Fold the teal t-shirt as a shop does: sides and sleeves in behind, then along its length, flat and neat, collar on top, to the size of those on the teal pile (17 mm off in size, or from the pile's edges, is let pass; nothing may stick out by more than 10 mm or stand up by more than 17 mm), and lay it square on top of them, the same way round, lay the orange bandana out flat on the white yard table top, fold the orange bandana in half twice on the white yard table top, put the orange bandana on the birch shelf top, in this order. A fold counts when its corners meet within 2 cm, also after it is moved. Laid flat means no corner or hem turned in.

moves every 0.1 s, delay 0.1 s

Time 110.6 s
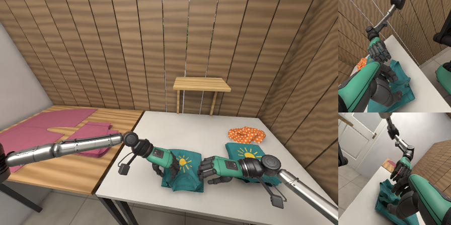C532 R535612309449586508415448512030t515525624i521569625m504569625r487570622l473572609e611578229 L496611313516599498402516514028t515475624i521432625m504431625r488430621l472428609e393550282

R498502500 L500503499500500501500
R497502500 L501503500
R497502500 L501503500
R497502500 L501503500
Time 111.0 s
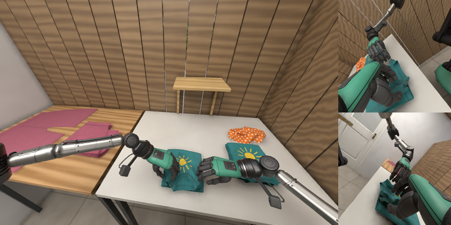C532 R534613309448585508416448512030t515525624i521569625m504569625r487570622l473572609e610579229 L496613313515599498402515514030t515475624i521431625m504431625r488430621l472428609e393550282

R498502500 L500503500
R498502500500500501500 L500503500
R498502500 L500503500
L500502499500500501500
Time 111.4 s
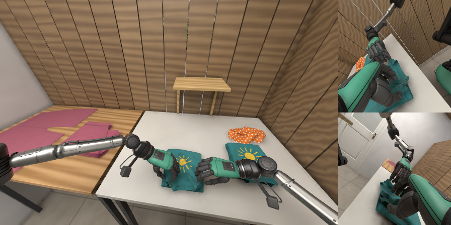C532 R533614309448585508416447512030t515525624i521569625m504569625r487570622l473572609e610579229 L496614313515599498402515514030t515476624i521431625m504431625r488430621l472428609e394551282

R499501500 L500502499
hold
L500501500
R500500500
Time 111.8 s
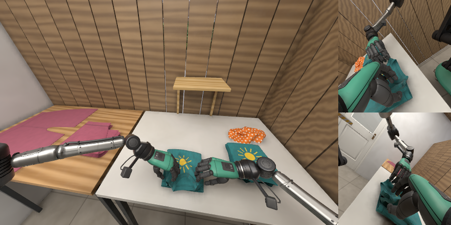C532 R532614309447585507416447512030t515525624i521569625m504569625r487570622l473572609e609580229 L496615313514599498402514514030t515476624i521431625m504431625r488430621l472428609e394551282

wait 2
R499502500 L500502500
R498504500 L500505499
R496507501 L500508499
R496507501 L500509499
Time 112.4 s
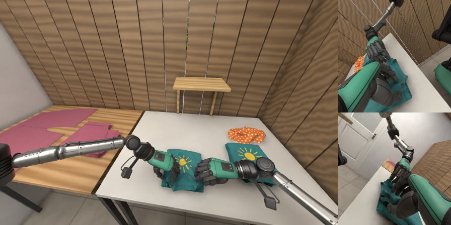C532 R532615309447585507416447512030t515525624i521569625m504569625r487570622l473572609e609580229 L496616313514599498402514514030t515476624i521431625m504431625r488430621l472428609e394552283

R496507500 L499509499
R497506500 L499508499
hold
hold
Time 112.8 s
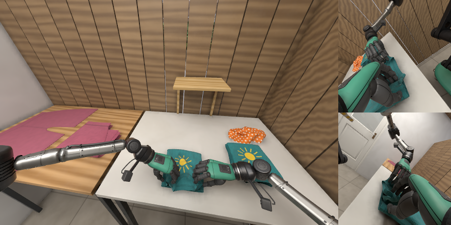C532 R531618309447585508416447512030t515525624i521569625m504569625r487570622l473572609e607582230 L496620313514599498402514514030t515476624i521431625m504431625r488430621l472428609e395553282

hold
Rt500502500i500498500m500498500r500497500l500498500 Lt500499500i500502500m500502500r500502500l500502500
Rt500505500i500495500m500495500r500494500l500495500 Lt500496500i500505500m500505500r500505500l500505500
Ri500495500
Rt500504500i500495500m500495500r500494500l500495500 Lt500496500i500505500m500505500r500505500l500505500
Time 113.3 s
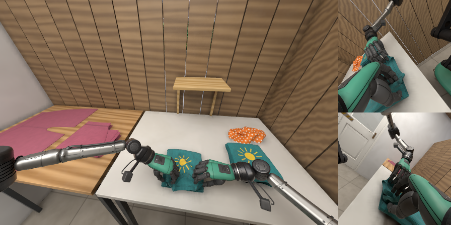C532 R530618310447585508416447512024t515527624i521566626m504566625r487566622l472568609e607582230 L496620313514599498402514514024t515473624i521434625m504434625r488433621l472431609e395553282

Rt500504500i500495500m500495500r500494500l500495500 Lt500496500i500505500m500505500r500505500l500506500
Ri500495500m500495500r500494500l500495500 Li500505500m500505500r500505500l500506500
Rt500504500i500494500m500495500r500494500l500495500 Lt500497500i500505500m500505500r500505500l500506500
Rt500504500i500494500m500495500r500494500l500495500 Lt500496500i500505500m500505500r500505500l501506500
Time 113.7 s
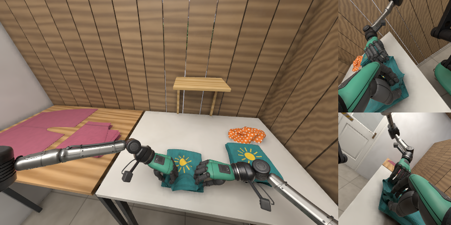C532 R530618309447585508416447512013t515532624i521560626m504560625r487559622l472562609e607582230 L496620313514599498402514514014t515469624i521440625m504440625r488439621l472438610e395553282

Rt500504500i500494500m500495500r500494500l500495500 Li500505500m500505500r500505500l501506500
Rt500504500i500494500m500495500r500494499l500495500 Lt500496500i500506500m500505500r500505500l500506500
Rt500504500i500494499m500495500r500494499l500495500 Lt500496500i500506500m500505500r500505500l500506500
Rt500505500i500493499m500495500r500495500l500495500 Lt499496500i500506499m500505500r500505500l500506500
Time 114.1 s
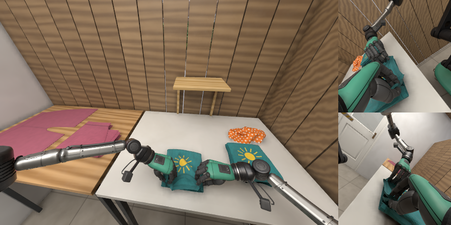C532 R530618309447585508416447512004t515535625i521554626m504554626r487551622l472556609e607582230 L496620313514599498402514514004t516465624i521446626m504446626r488445622l472446610e395553282

Rt500506500i500493499m500494500l501495500 Lt500495500i500507498m500505500r500505500
Rt500504499m500493499l501495500 Lt500494499m500506499r500505500
Rt501517494i499490496m500494497 Lt500492498i499505499m500503499r500504500
Rt503533486i498483493m501490494 Lt502477491i498513495m500507496
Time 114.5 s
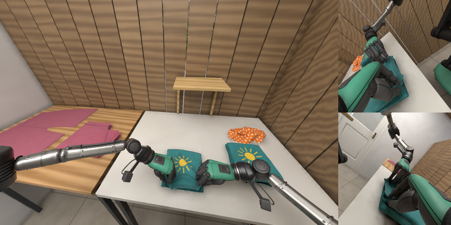C532 R530618309447585508416447512001t515534626i522550626m504551627r487547622l473550609e607582230 L496620313514599498402514514001t515465625i522448626m504450627r487451622l472451610e395553282

Rt506545476i497477488m501487492 Lt504464483i497520491m501510494
Lt506459478i497524488m501512493
hold
Rt505543477
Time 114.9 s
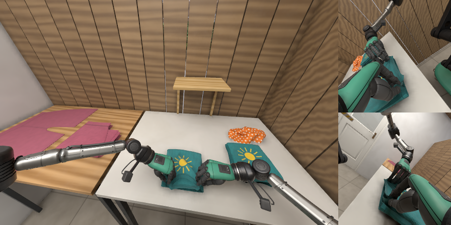C532 R530618309447585508416447512000t516536625i521552626m508551627r487547622l473549609e607582230 L496620313514599498402514514000t515463625i522448626m506450626r487453622l472451610e395553282

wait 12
R500499499 L499499500500500498500
R500499498500500501500 L498498500500500495500
R500499497500500502500 L496496499499500491500
R500499496501500503500 L494496499498500488500
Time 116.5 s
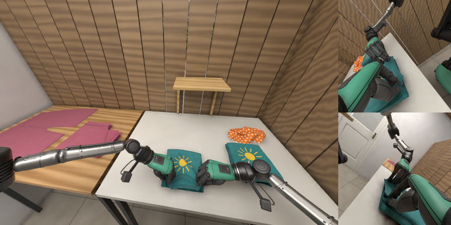C532 R530618309447584508416446512000t516537625i521552626m508552627r487547622l473549609e607582229 L496620313517599498403517514000t515463625i522448626m505450626r487453622l472451610e394554281

R500499497501500503500 L493497500498500487500
R501500497501500503500 L493499500498499486500
R501501497500500503500 L494500500498500486500
R501502497500500503500 L493501500498500486500
